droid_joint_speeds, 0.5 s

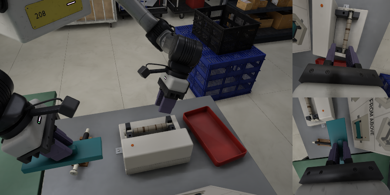R joints 18 50 -7 127 -112 98 -6, 432 -317 227, 30 30 -91, 71 -71 0, 13. L joints 46 11 -48 91 62 -95 -80, 508 -21 143, -10 -43 -90, -69 68 -25, 31. Torso joints 383. Base. Camera 713 -423 583, -41 62 -67, 84 54 -1

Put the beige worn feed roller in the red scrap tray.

[0.00, 0.00, 0.00, 0.00, 0.00, 0.00, 0.00, 1.00, -0.07, -0.02, -0.05, 0.00, -0.06, 0.07, 0.01, 0.67, 0.000, 0.000, 0.000, 0.000]
